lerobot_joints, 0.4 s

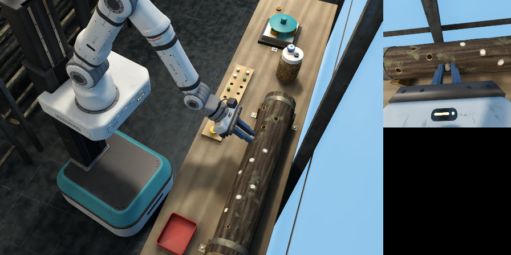R joints -9 23 129 -4 -29 3, 637 103 118, 82 17 -55, 20 -98 -1, 17. Torso joints 478. Base. Camera 839 -567 1161, -30 47 -83, 84 54 0
{"j1.pos": -9.5, "j2.pos": 23.4, "j3.pos": 128.6, "j4.pos": -3.6, "j5.pos": -28.5, "j6.pos": 2.5, "grip.pos": 16, "t1.pos": 478.3, "forward.pos": 0.0, "left.pos": 0.0, "turn_left.pos": 0.0}

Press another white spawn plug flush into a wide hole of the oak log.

{"j1.pos": -9.4, "j2.pos": 21.6, "j3.pos": 130.2, "j4.pos": -3.8, "j5.pos": -28.3, "j6.pos": 2.6, "grip.pos": 16, "t1.pos": 478.3, "forward.pos": -0.1, "left.pos": 0.0, "turn_left.pos": 0.0}
